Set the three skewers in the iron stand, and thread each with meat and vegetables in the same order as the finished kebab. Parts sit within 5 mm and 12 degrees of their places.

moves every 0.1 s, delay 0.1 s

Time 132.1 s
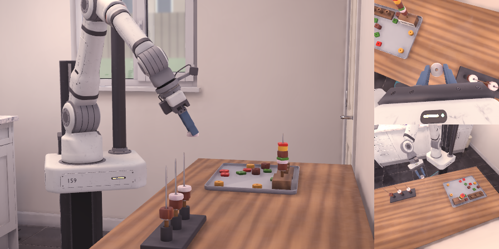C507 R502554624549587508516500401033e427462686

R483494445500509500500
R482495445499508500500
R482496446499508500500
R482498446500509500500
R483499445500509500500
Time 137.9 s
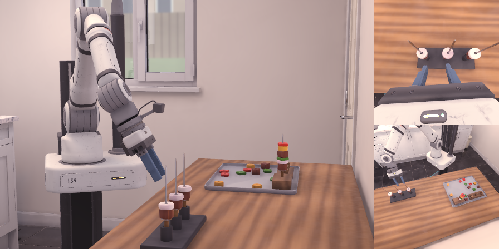C507 R484576586550587494487500401045e427473663

R517498556500494500500
R517498555501494500500
R518499555501494500500
R519500554500495500500
R519501554500495500500
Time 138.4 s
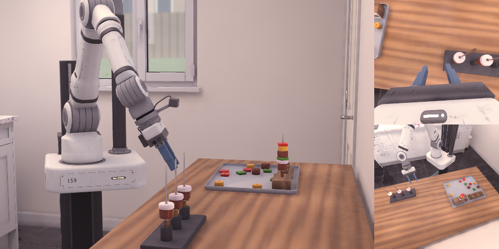C507 R493576615550587498497499400045e429465679

R520502554501494500500
R521504554501494500500
R522505554500494500500
R522505553500495500500
R522505553501495500500
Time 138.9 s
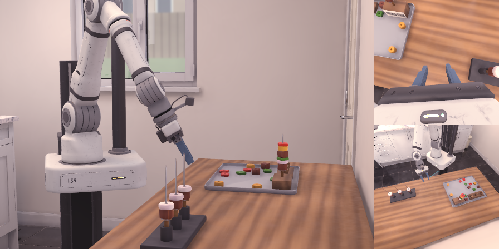C507 R503578643550587503507499400045e431461691

R522506552501495500500
R523507553500494500500
R523508553500494500500
R524508552500495499500
R524509551501495499500
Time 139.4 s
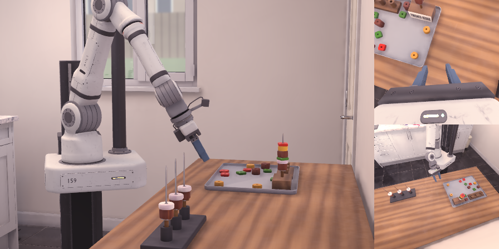C507 R515581670549587508516499401045e437461699

R524509551501494500500
R524509551500494500500
R525509551500495500500
R525509551500495500500
R525510551501494500500
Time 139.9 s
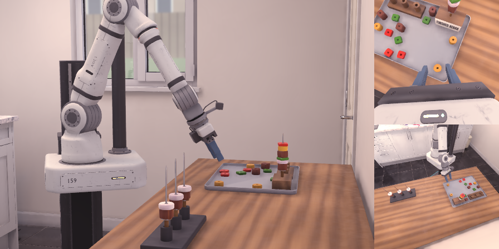C507 R527586696548587512525500403045e446463707

R525510551501494499500
R525511550500495499500
R526511550500495500500
R526511549500495500500
R523510545501495500500
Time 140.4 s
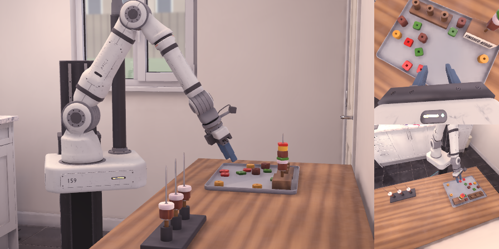C507 R540592723546587517534500406045e458469717

R519508538501496499500
R515506528500497499500
R510504518500498500500
R505501509
R502499503
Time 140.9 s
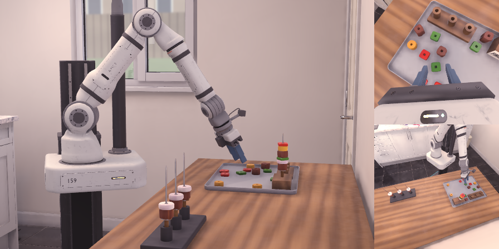C507 R548596738546587519539500408045e464473723

hold
hold
hold
R502507500500499500497
R503515501500499500496
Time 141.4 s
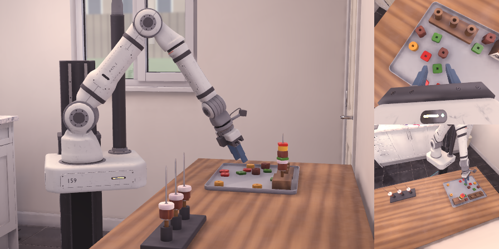C507 R549596738546587520540500408045e465473723

R504522501500499500500
R502523501
R500519500500500500497
R500513500
R500505500500500500497
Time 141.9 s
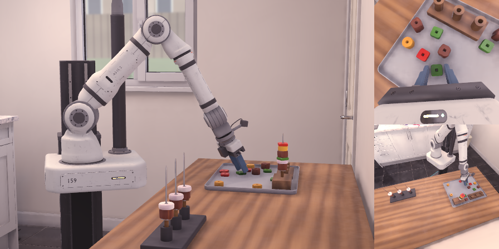C507 R550606739545587520541500409038e472479723

hold
R500500500500500500497
hold
R500500500500500500497
hold
hold
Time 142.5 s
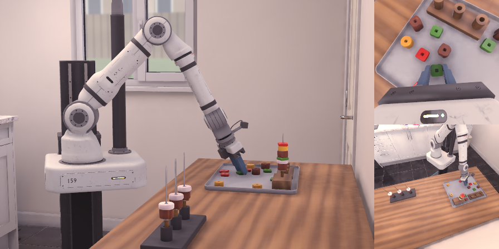C507 R550607739545587520541500409030e472479723

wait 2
R500492500
R500483499
R498471496
R496464491500501500500
R491462478500503500500
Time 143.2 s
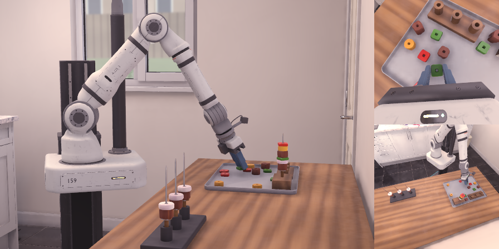C507 R549599738545587520541500409030e465473722

R486465466500505500500
R482471456500506500500
R480477452500506500500
R480480451500506500500
R480480451500506500500
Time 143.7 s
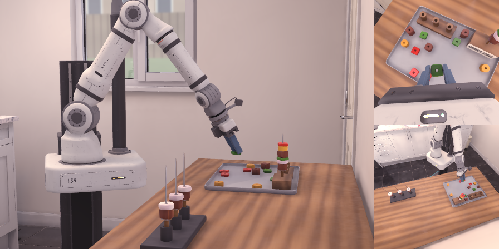C507 R541583718547587516532500405030e450464714

R479480451500507500500
R479480451499507500500
R479482451499507501500
R480482450500507501500
R480484449500506500500
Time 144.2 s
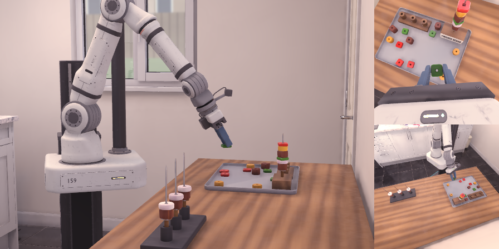C507 R531573693549587510521500402030e437459708

R479485449500506500500
R479486449499507500500
R479487449499507500500
R479488449500507500500
R478490449500507500500
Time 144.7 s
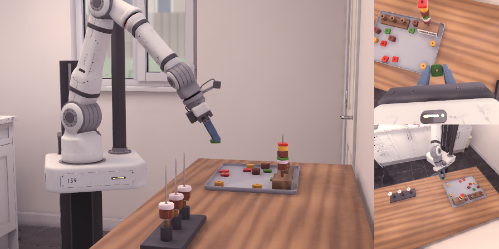C507 R520566667550586505510500400030e429458703

R479490448500507501500
R479491448500506501500
R479492448499506500500
R478492448499507500500
R478492448500507500500
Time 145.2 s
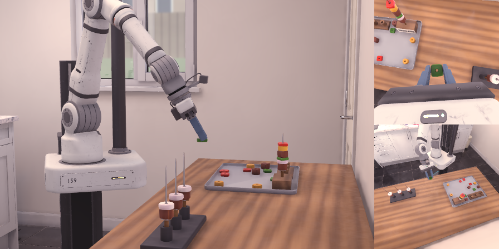C507 R509561640550586499498500400030e427459695

R478493448500507500500
R478494447499507500500
R478494448499507500500
R478494448500506500500
R479496449500506500500
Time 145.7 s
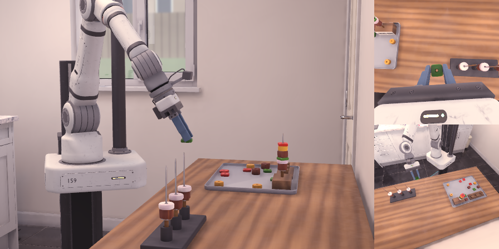C507 R498557613550586493486500401030e426462684

R481496454500506501500
R483496461499505501500
R487497471499504500500
R492499481
R497499490500502500500
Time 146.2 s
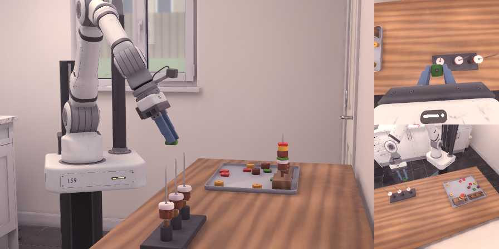C507 R489555593549587489478500402030e425466675

hold
hold
hold
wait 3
R505500500
R511500499
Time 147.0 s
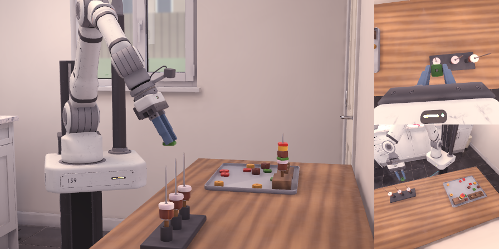C507 R489555591548587488477500403030e426467674

R518500497
R522501497
R519504497
R513509499
R505511499
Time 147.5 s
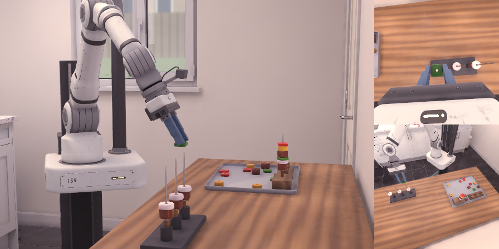C507 R498557590548587489477500403030e430469671

R501513500
R500515500
R500518500
R500526500
R499535500
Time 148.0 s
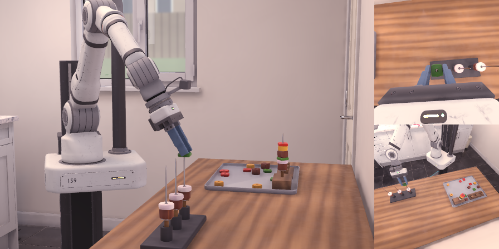C507 R499565590548587488477500403030e432472668

R499540501
R500536501
R500526501
R500516500
R499507500
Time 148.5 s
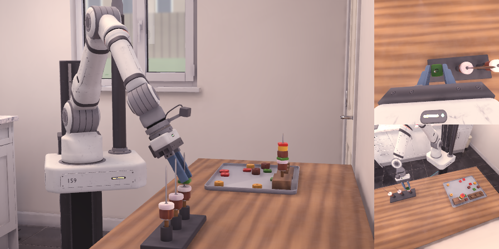C507 R499581590548587489477500403030e435477662

hold
hold
hold
R500501500500499500515
hold
R500501500500500500500
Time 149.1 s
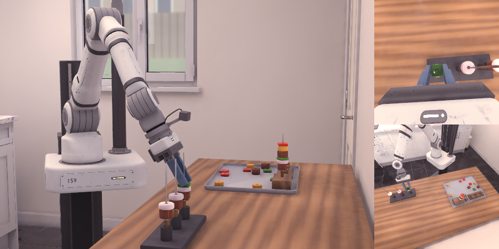C507 R498583590549587489477500403034e435477662

hold
R499498501
R494496502
R486492504
R475486508500499500500
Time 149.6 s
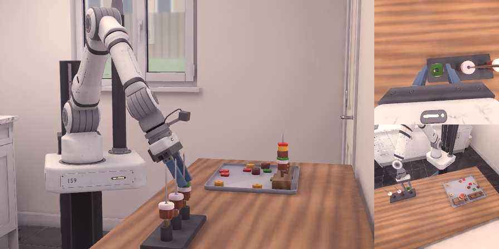C507 R497582590549587488477500403045e433476663

R471481515500498500500
R484484530500493500500
R504489544500488500500
R521494551500485500500
R528496552500484500500
